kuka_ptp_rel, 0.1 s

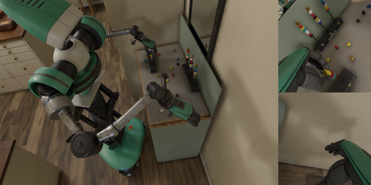R joints 70 41 -57 95 -131 83 -136, 578 -173 1158, 0 0 -100, 100 0 0, 96, tips 15 -12 123, 21 106 124, 4 106 125, -13 107 122, -28 104 102. L joints -44 36 41 126 59 -60 -12, 300 438 973, 2 0 -100, -100 8 -2, 9, tips 16 -35 125, 23 -61 125, 6 -57 125, -10 -43 56, -22 -42 50. Torso joints 394. Base. Camera 580 -575 1865, -25 57 -78, 96 23 -14

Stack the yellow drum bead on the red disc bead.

L: PTP_REL {A1 -0.03, A2 0.29, A3 0.76, A4 0.45, A5 0.56, A6 -0.73, A7 0.17}
L: GRIP(12.1)
L: SET_thumb({thumb_x 0.0, thumb_y 1.8, thumb_z 0.1})
L: SET_index({index_x 0.1, index_y -1.1, index_z 0.0})
L: SET_middle({middle_x -0.2, middle_y -1.2, middle_z 0.0})
